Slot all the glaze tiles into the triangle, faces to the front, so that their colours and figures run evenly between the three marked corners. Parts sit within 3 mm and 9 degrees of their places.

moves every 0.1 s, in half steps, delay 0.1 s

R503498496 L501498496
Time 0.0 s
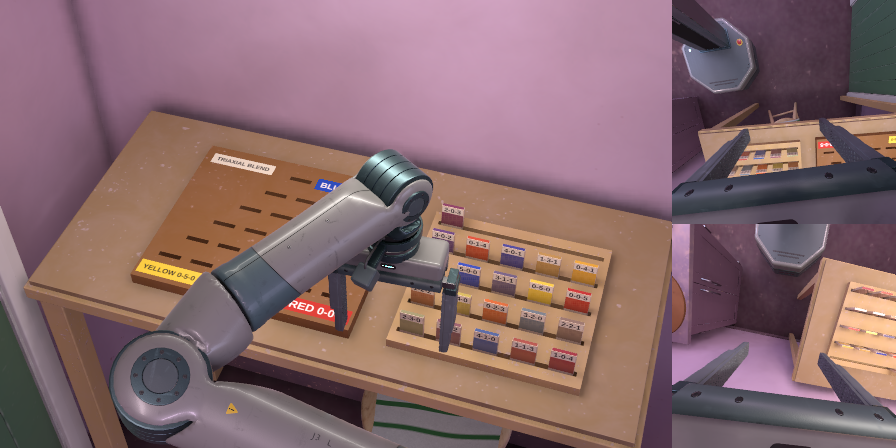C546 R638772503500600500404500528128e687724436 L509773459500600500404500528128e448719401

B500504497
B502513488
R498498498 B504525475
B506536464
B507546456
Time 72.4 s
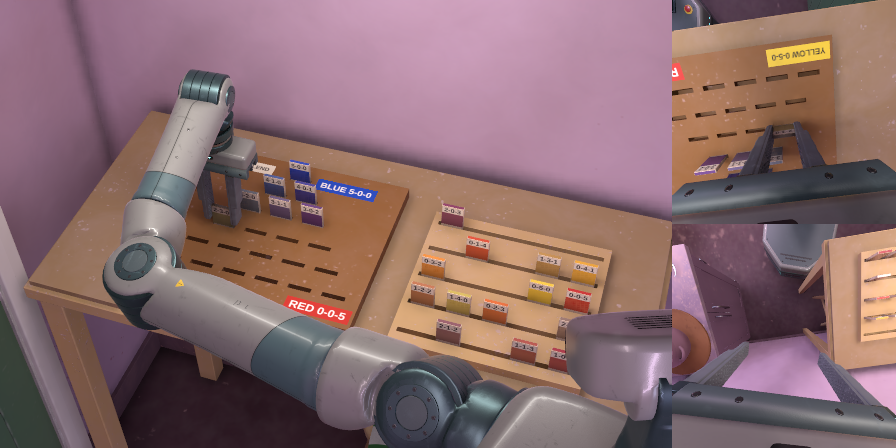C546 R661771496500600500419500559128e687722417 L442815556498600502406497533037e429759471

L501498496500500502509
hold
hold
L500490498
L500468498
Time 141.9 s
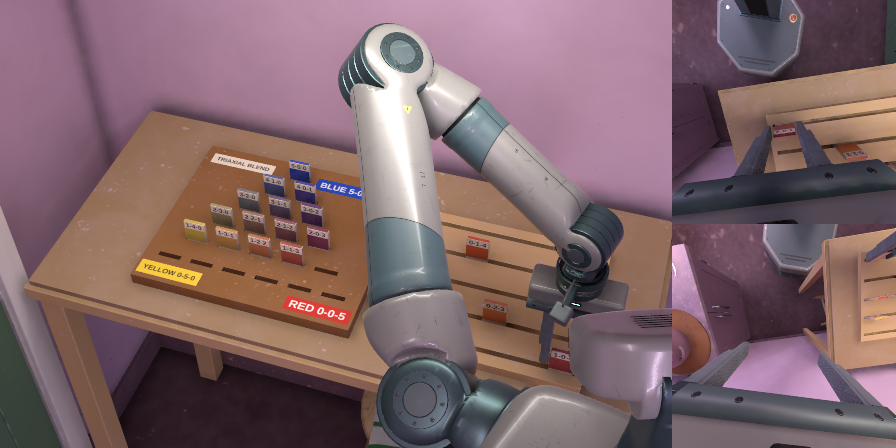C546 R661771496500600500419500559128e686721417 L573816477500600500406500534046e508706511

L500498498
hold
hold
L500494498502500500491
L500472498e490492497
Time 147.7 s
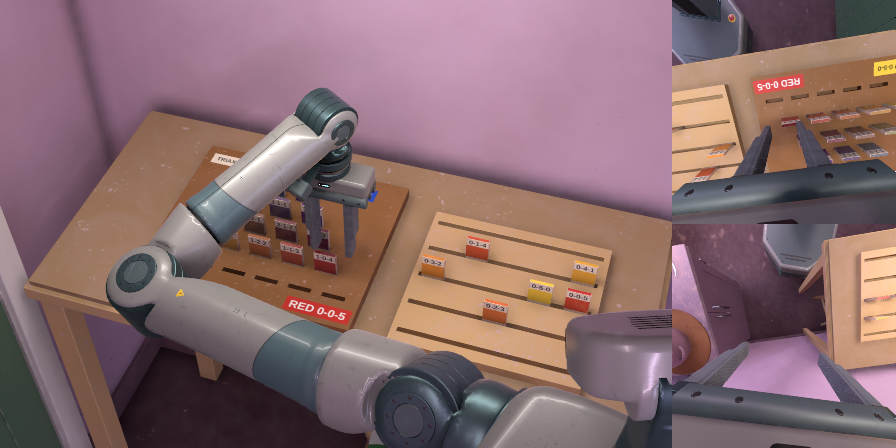C546 R661771496500600500419500559128e687722417 L493803526500600500406500534046e431760473

L626488469
L630494468
L630498468
L630498468e579386570
L632500468
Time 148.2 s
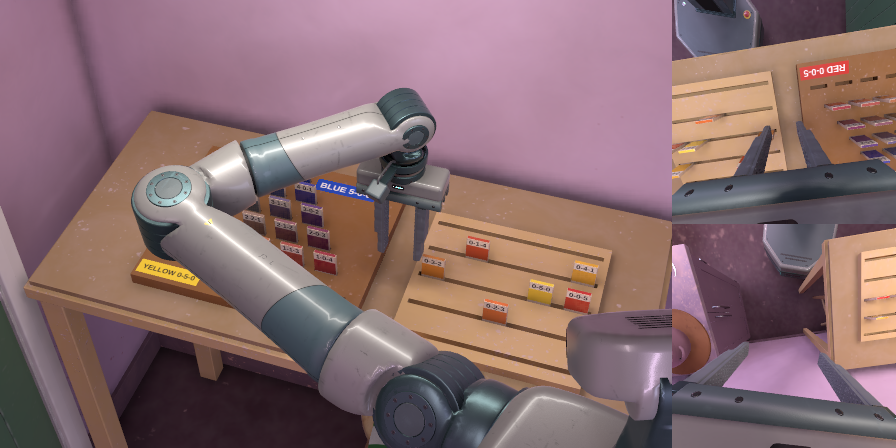C546 R661771496500600500419500559128e687721417 L521802520499600500406499534046e443735487

L634500469
L634498469
L633498471e621420560
L633498471e629438557
L628502470
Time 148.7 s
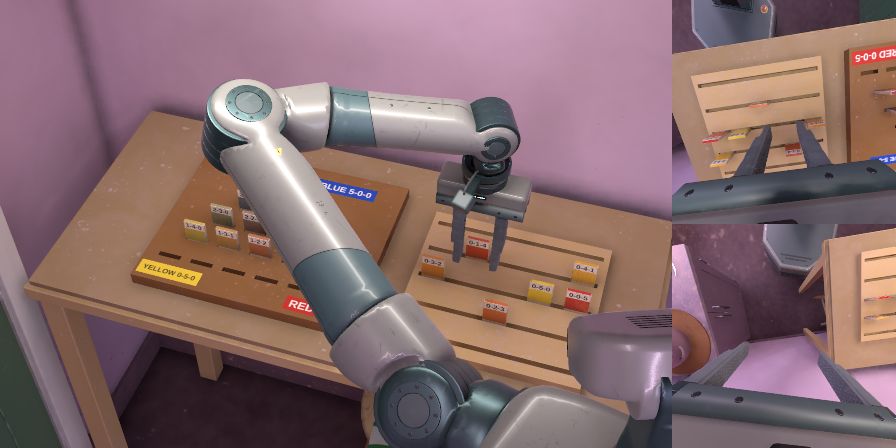C546 R661771496500600500419500559128e687721417 L550802514499600500406499534046e469714502

L621504471
L600512476e613454526
L569518484e585466516
L538516491e551482509
L515510494e523496505
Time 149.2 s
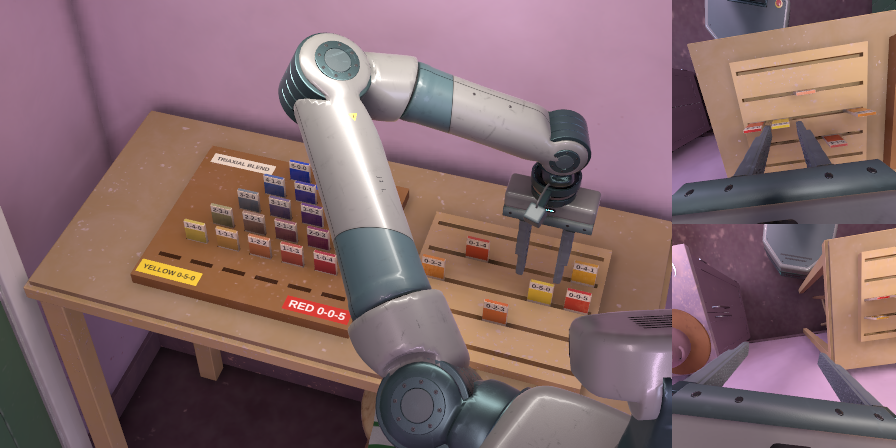C546 R661771496500600500419500559128e686721417 L569805510499600500406499534046e491705507

hold
hold
hold
hold
L500518498
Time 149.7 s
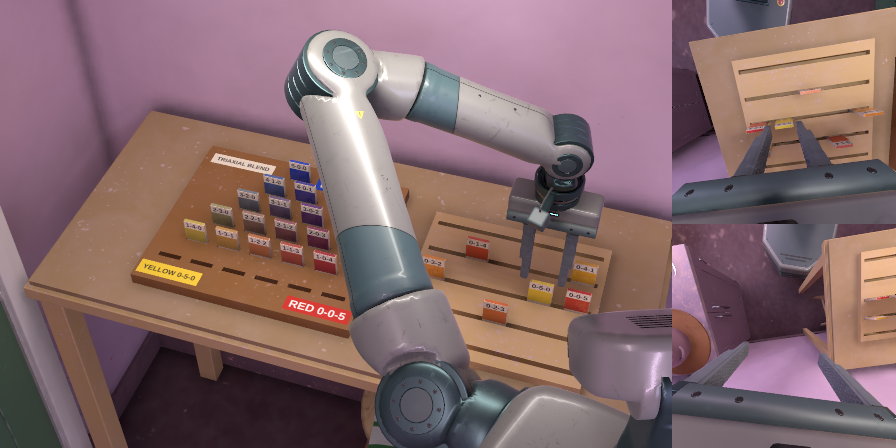C546 R661771496500600500419500559128e686721417 L570806510500600500406500534046e491705507

L500540498
L500554498
L500550498
L500532498
L501514496
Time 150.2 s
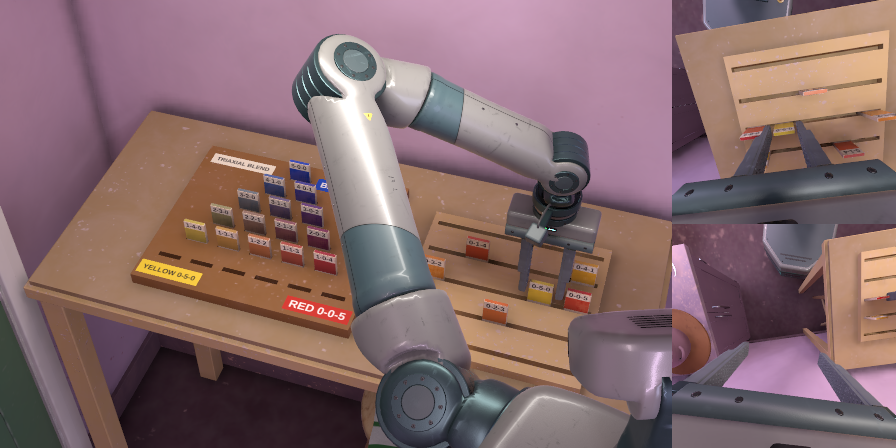C546 R661771496500600500419500559128e686721417 L570816510500600500406500534046e494709509

hold
L501498496500500500483
L500498498
hold
hold
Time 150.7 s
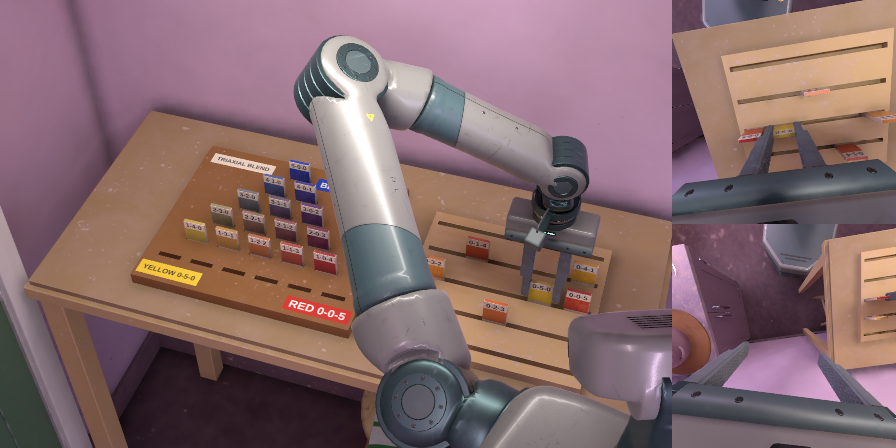C546 R661771496500600500419500559128e686721417 L570816510500600500406500534037e494709510

L500494498502500500491
L500476498
L498450498
L494422499500500500500e474476484
L484404500e461474478
L453412505
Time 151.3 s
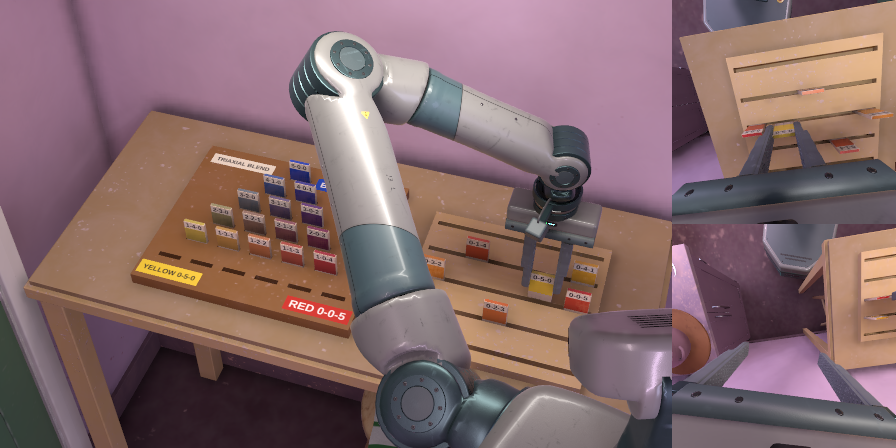C546 R661771496500600500419500559128e687721417 L569804510500600500406500534037e489705507

L419434513
L393462517
L378482521
L374494520e379568458
L372498522e383584455
